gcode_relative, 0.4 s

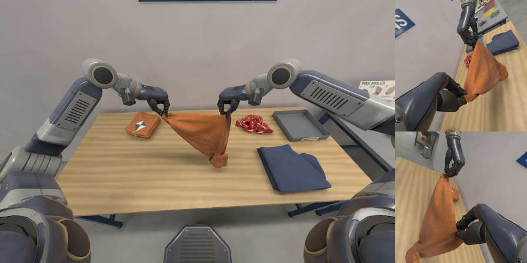R 517 -108 1215, 6 9 -99, 58 81 10, 0, tips 14 39 125, 24 49 125, 7 51 125, -10 43 56, -22 42 51. L 518 136 1215, 6 -8 -99, -57 82 -10, 0, tips 15 -42 125, 24 -50 126, 6 -47 126, -10 -43 56, -22 -42 51. Base. Head 0 49. Camera 113 0 1569, 66 0 -75, 0 -100 0

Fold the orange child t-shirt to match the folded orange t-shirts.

T1 G91 G1 X0.6 Y0.0 Z34.5
T2 G91 G1 X-0.3 Y-0.6 Z35.7
